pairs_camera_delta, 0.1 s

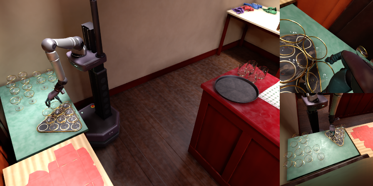R -737 95 1942, -1 75 66, -90 28 -34, 94, tips 15 -8 124, 24 99 126, 6 102 125, -10 41 60, -22 40 55. Base. Camera 1483, 0 -75 -66

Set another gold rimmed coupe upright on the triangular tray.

position x=+0 y=-9 z=-8 rotation rx=+0.1 ry=+0.0 rz=+0.0 grip=-1 thumb thumb_x=+0 thumb_y=+0 thumb_z=+0 index index_x=+0 index_y=+3 index_z=-1 middle middle_x=+0 middle_y=+0 middle_z=+0 ring ring_x=+0 ring_y=+0 ring_z=+1 little little_x=+1 little_y=-2 little_z=+3 | base forward=+0 left=+0 turn_left=+0.0
